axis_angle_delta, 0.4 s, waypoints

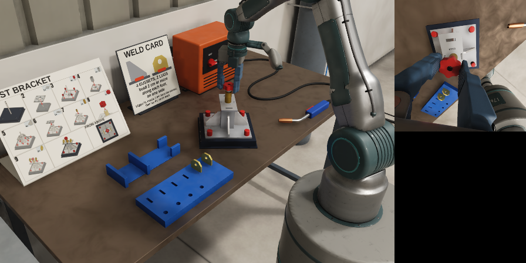R 590 -17 1014, 1 -1 -100, -78 -63 0, 40. Base. Camera -409 708 1640, 72 -42 -55, -49 -87 1

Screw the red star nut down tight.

position: -0.3 1.8 0.0; rotation: 0.01 -0.01 -1.00 54.1; gripper: 3.0
base: 0.0 0.0 0.0
